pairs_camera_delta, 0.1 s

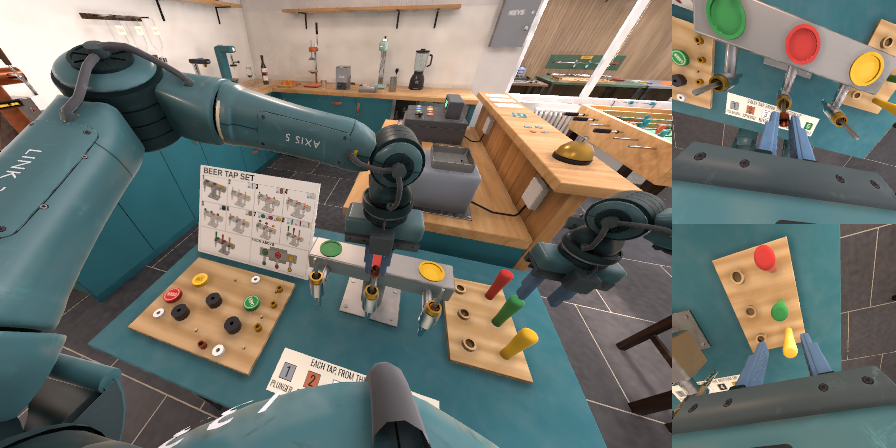R 412 147 456, 0 77 64, 96 19 -22, 46. L 73 77 407, 0 77 64, 98 14 -17, 15. Base. Head 11 40. Camera 591, 0 -77 -64

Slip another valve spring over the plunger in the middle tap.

L: position x=+0 y=+17 z=+13 grip=-15 | base forward=+0 left=+0 turn_left=+0.0
